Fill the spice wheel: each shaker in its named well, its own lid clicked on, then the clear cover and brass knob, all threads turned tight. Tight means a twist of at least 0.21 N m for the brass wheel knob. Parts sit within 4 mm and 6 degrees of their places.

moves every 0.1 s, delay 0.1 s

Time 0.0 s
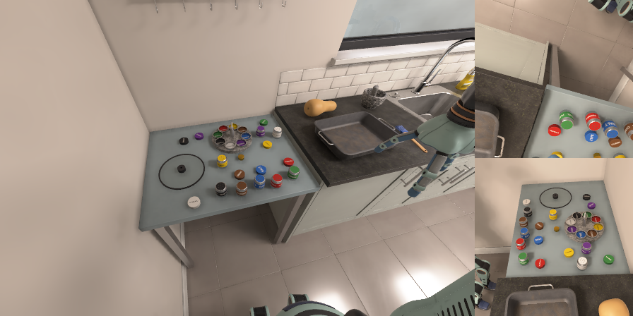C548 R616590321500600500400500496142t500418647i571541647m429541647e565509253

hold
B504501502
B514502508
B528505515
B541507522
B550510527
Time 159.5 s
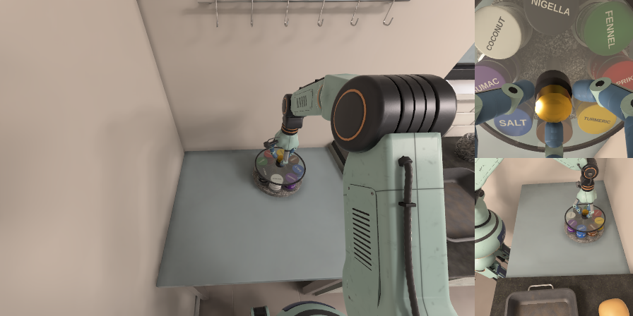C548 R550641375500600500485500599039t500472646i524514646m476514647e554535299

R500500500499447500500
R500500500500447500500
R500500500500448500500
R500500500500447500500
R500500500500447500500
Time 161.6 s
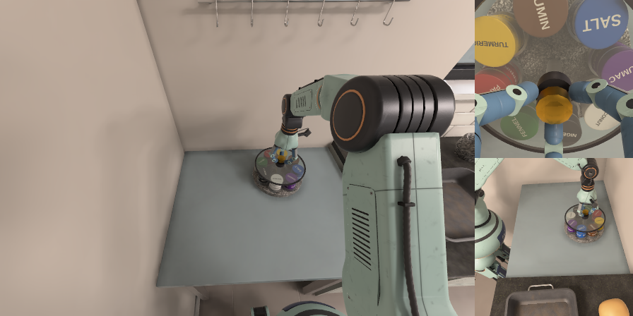C548 R550641375500600500481500402031t500477646i520512647m480512647e554536299

R500500500500502500500t500504500i501500500m501500500
R500501500500508500500t500501500i498499499m502499499
R500501500500517500500t500504498i492495496m508495496
R500500500500533500500t500508496i486492494m513492494
R500500500500546500500i488494495m511492495
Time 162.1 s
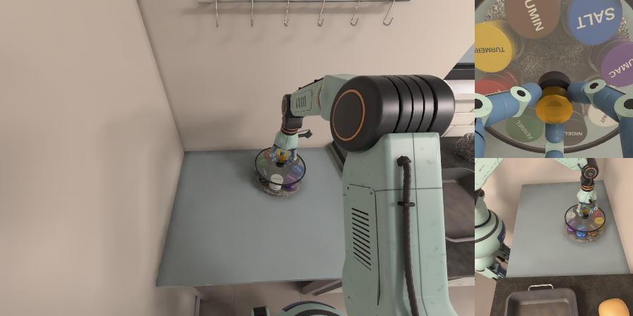C548 R550642375500600500461500408026t500479646i519510646m482512646e554536299

R500500500500551500500
R500500500500553500500t500509496i487494494m512491494
R500500500500554500500t500510496i485493493m513490493
R500500500500554500500t500511495
R500499500500553500500
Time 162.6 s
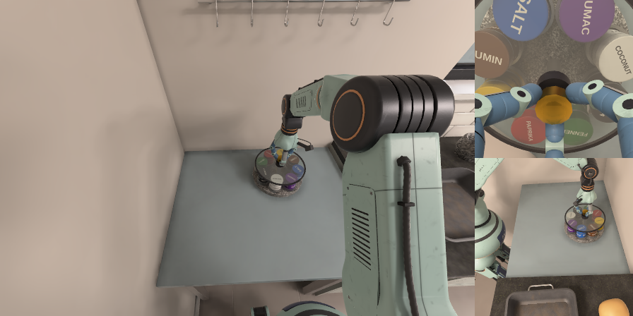C548 R550642375500600500402500481025t500480646i518510646m482511646e554536299

R500499500500553500500m514490493
R500500500500553500500
R500499500500553500500
R500499500500553500500
R500500500500554500500
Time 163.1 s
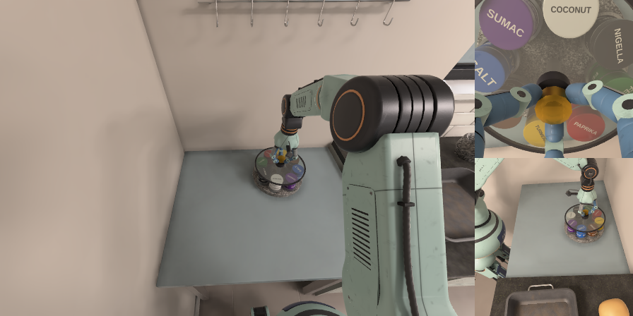C548 R550642375500600500432500573025t500480646i518510646m482511646e554536299

R500499500500553500500
R500499500500553500500
R500499500500554500500m513489492
R500499500501552500500
R500499500501553500500
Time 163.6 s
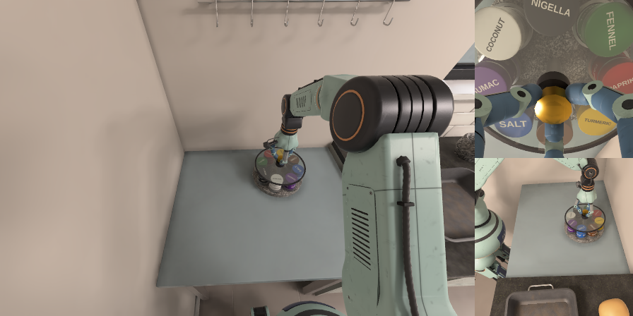C548 R550642375500600500525500597025t500480646i518510646m482510646e554536299

R500499499500553500500
R500499500500553501500
R500499500500553500500
R500499499500553500500
R500499499500553500500
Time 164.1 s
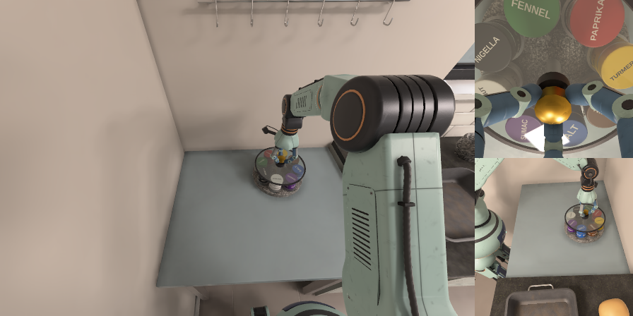C548 R550642375500600500595500531025t500480646i517510646m482510646e554536299

R500499500500554500500
R500499500500553500500
R500499500500553500500
R499499500500554500500
R499499500501554500500
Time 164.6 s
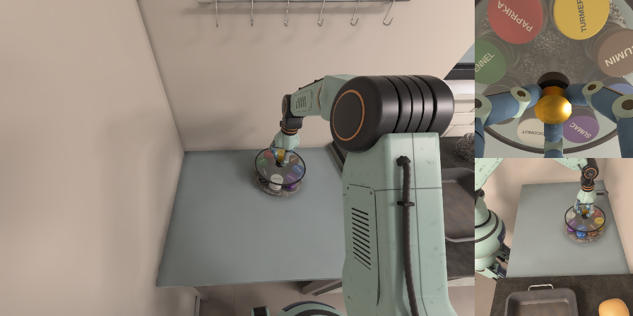C548 R550642375500600500577500436025t500480646i517510646m482510646e554536300

R500499500501549500500
R500499500500531500500
hold
Rt500508497i491494496m509492495
R499499500500500500500
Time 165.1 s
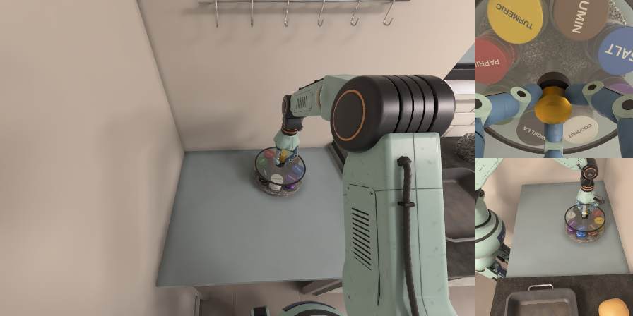C548 R550642375500600500529500404025t500479646i518510646m482510646e554536299

hold
Rt500506498i493496497m507494497
Rt500502499i497499499m502498499
Rt500499500i501501500m499501500
R500499500500499500500t500497500i502501500m497501500
R500500500500498500500t500495500i504502500m496502500
R500500500500492500500t500495500i505503500m495502500
R500500500500483500500i504502500m497502500
R500500500500468500500
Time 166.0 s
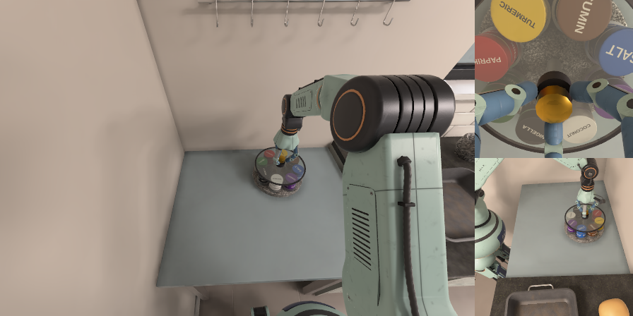C548 R550642375500600500538500407037t500473646i523513647m477513647e554536299

R500500500500454500500
R500500500500448500500
R500500500500446500500
R500500500500446500500
R500500500500447500500
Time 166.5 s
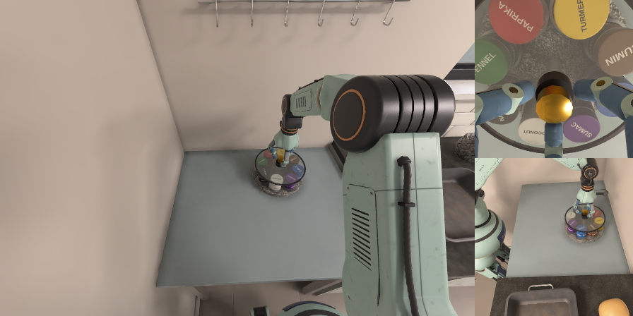C548 R550642375500600500596500471039t500472646i524514647m476514647e554536299

R500500500500447500500
R500500500500447500500
R500500500500447500500
R500500500500447500500
R500500500500447500500
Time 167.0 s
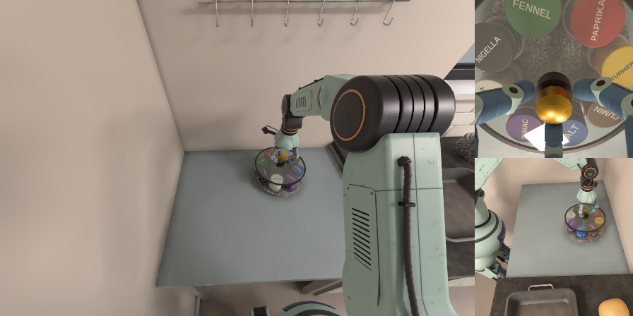C548 R550642375500600500576500565039t500472646i524514647m476514647e554536299

R500500500500446500500
R501500500500447500500
R501500500500447500500
R500500500500447500500
R499500500500447499500
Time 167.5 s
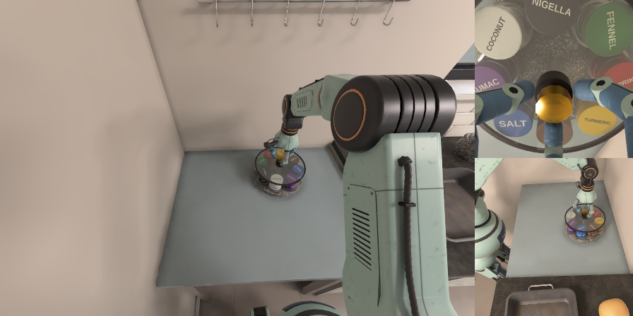C548 R550642375500600500485500599039t500472646i524514647m476514647e554536299

R499500500500447499500
R500500500500448500500
R501500500500448500500
R500500500500448500500
R500500500500446500500
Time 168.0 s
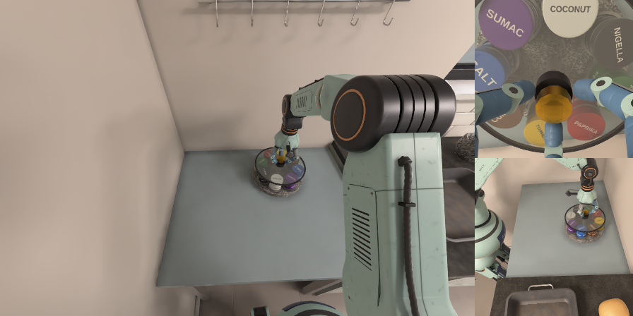C548 R550642375500600500408500540039t500472646i524514647m476514647e554536299

R500500500500447500500
R500500500500447499500
R500500500500448499500
R500500500500448500500
R500500500500447500500
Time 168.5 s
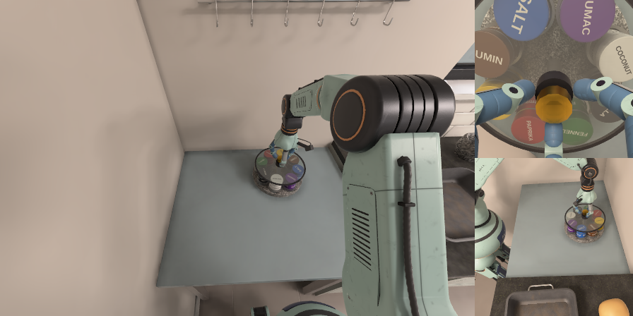C548 R550642375500600500417500444039t500472646i524514647m476514647e554536299

R500500500500446500500
R500500500500451500500
R500500500500470500500
hold
hold
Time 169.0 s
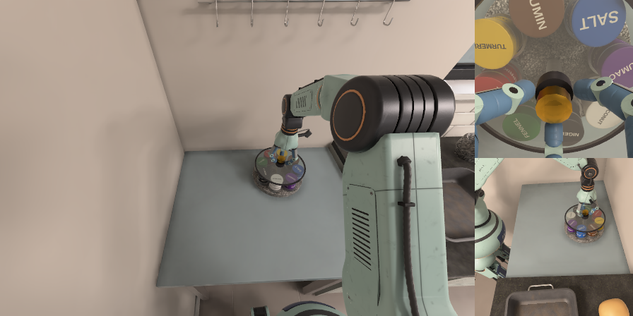C548 R550642375500600500481500402039t500472646i524514647m476514647e554536299

R500500500500500500500
hold
Rt500505500i495497500m505498500
hold
R500501500500501500500t500505500i495497500m505497500
Rt500505500i495497500m505497500
Rt500500501i495497500m505497500
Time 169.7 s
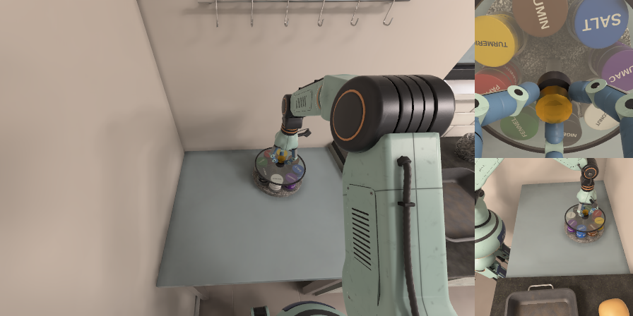C548 R550642375500600500480500402029t500478647i520511647m481511647e554536299

R500500500500501500500t500502499i497498498m503498498
R500500500500502500500t500507497i491495496m508495496
R500500500500508500500t500512494i486492492m513492492
R500500500500517500500t500513495i484492492m515491492
R500500500500533500500t500512495
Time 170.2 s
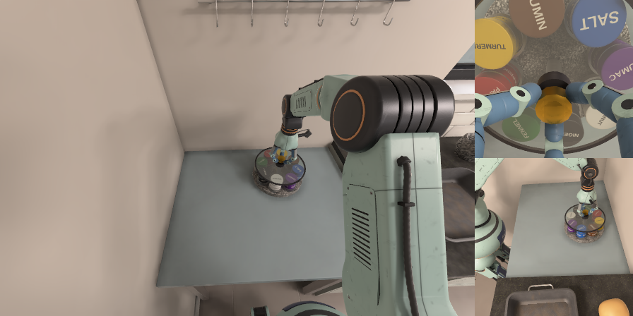C548 R550642375500600500471500404025t500479646i518509647m482511646e554536299

R500499500500546500500t500511495
R500499500500551500500
R500500500500553500500
R500499500500553500500
R500499500500553500500
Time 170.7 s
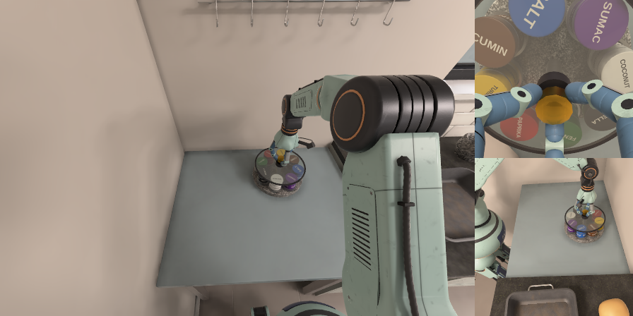C548 R550642375500600500408500462025t500480646i518509647m483511646e554536299

R500499500500554500500
R500499500500553500500
R500499500500553500500
R500499500500554500500
R500499500500553500500i484494492m514490492
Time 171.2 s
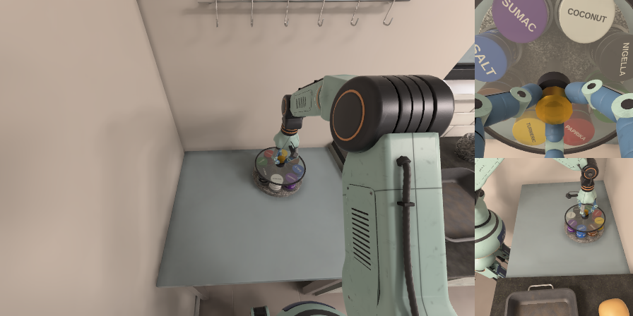C548 R550642375500600500419500558025t500480646i518509647m483511646e554536299

R500499500500553500500
R500499500501553500500
R500499500501553500500
R500499500500553500500
R500499500500553501500
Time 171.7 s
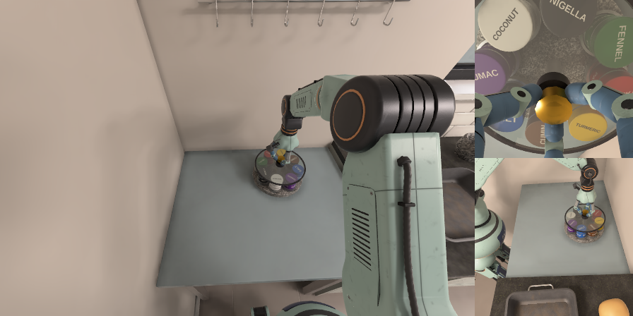C548 R550642375500600500506500600025t500480646i518510646m482510646e554536299

R501499500500552501500
R501499500500552500500
R500499500500553500500
R500499500500554500500
R500499500500553500500
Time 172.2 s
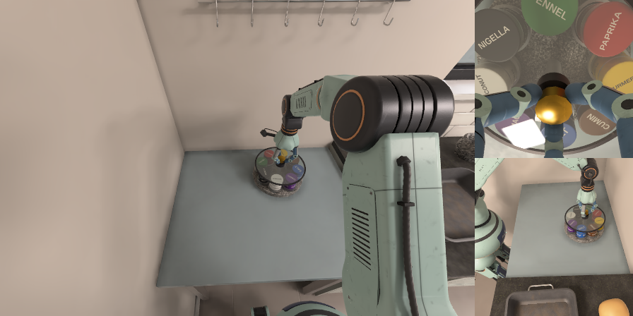C548 R550642375500600500587500549025t500479646i518510646m482510646e554536299

R500499500500553500500
R500499500500553500500
R500499499500553500500
R500499499500553500500
R500499500500552500500
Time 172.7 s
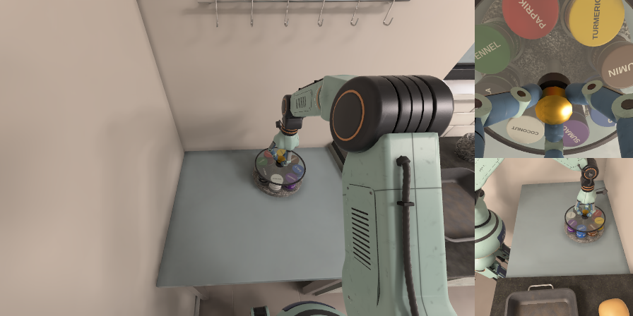C548 R550642375500600500588500452025t500479646i518510646m482510646e554536299

R500499500500553500500
R500499500500549500500
R500499500500531500500
hold
Rt500507497i488497495m509492495
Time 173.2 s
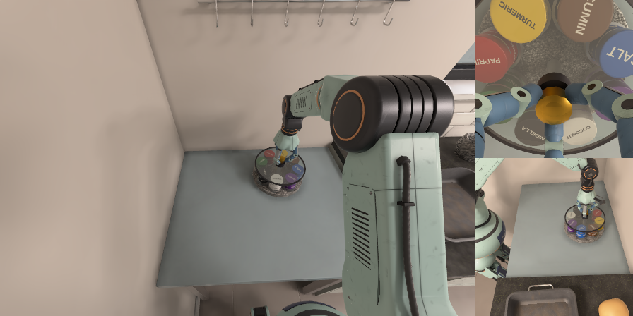C548 R550642375500600500529500404025t500480646i518510646m482510646e554536299

R500498500500500500500
Rt500506498i491498497m507494497
R499499500t500502499i497499499m503498499
Rt500499500i501500500m500501500
R500499500500499500500t500497500i503501500m498502500
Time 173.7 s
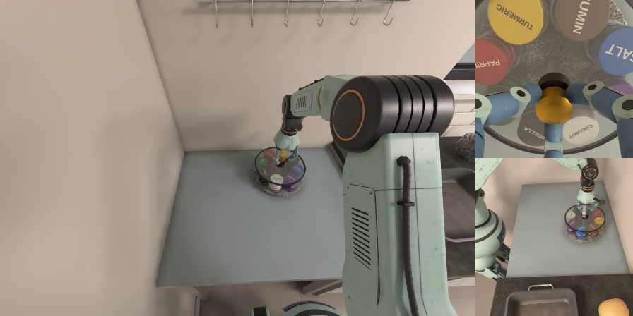C548 R550642375500600500529500404028t500478646i519511647m481511647e554536299

R500499500500498500500t500495500i504502500m496502500
R500500499500492500500t500494500i505503499m495503499
R500501499500483500500t500497500i504502500m497502500
R500500500500467500500t500499500m498501500
R500500500500454500500
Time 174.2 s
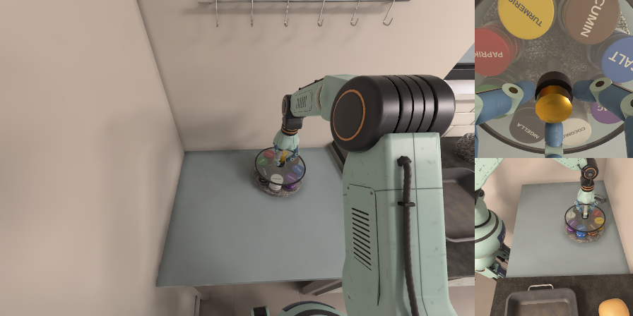C548 R550642375500600500556500417039t500472646i524514647m476514647e554536299

R500500500500449500500
R500500500500447500500
R500500500500447500500
R500500500500447500500
R500500500500447500500
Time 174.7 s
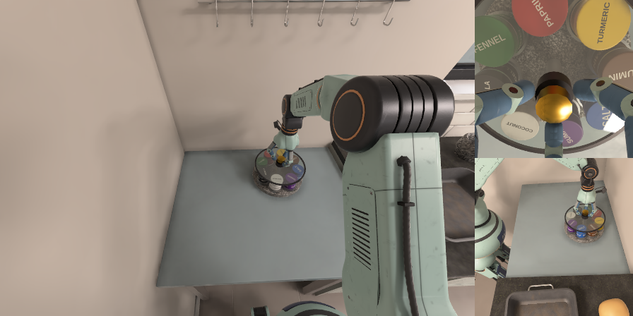C548 R550642375500600500600500500039t500472646i524514647m476514647e554536299

R500500500500446500500
R500500500500447500500
R500500500500448500500
R500500500500448500500
R500500500500447500500
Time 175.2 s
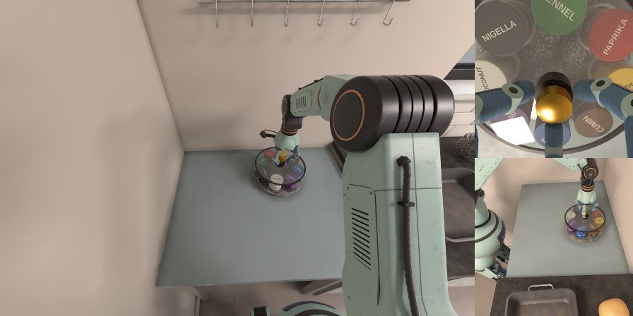C548 R550642375500600500553500585039t500472646i524514647m476514647e554536299

R500500500500447500500
R500500500500447500500
R500500500500448500500
R500500500500447500500
R500500500500446500500
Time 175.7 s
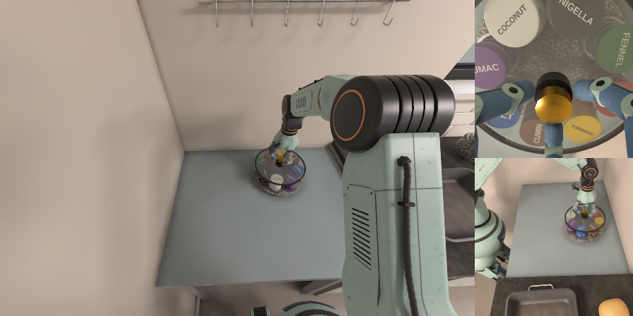C548 R550642375500600500457500590039t500472646i524514647m476514647e554536299

R500500500500446500500
R500500500500448500500
R500500500500447500500
R500500500500447499500
R500500500500448499500
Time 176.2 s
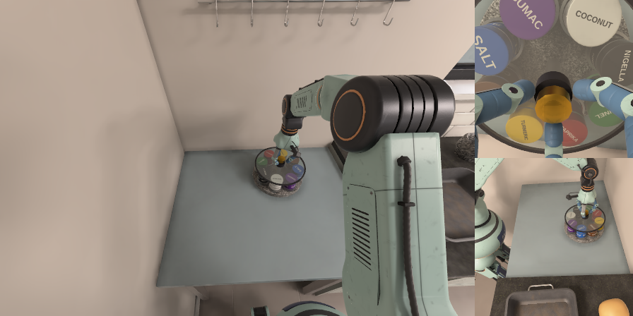C548 R550642375500600500401500511039t500472646i524514647m476514647e554536299

R500500500500447500500
R500500500500446500500
R500500500500447500500
R500500500500447500500
R500500500500447500500
